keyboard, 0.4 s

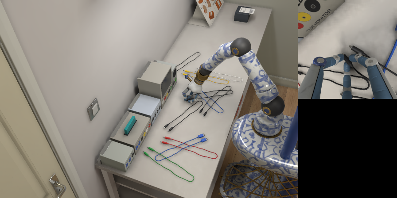R 138 1451 1416, -39 92 -5, 91 40 12, 13, tips 0 -18 146, 12 6 146, -11 5 146. Base. Camera 2287, -6 71 70, 100 8 0

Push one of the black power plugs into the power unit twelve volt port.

> r3 s1 x13 thumb 0 2 -1 index -5 -3 -3 middle 3 -1 -2
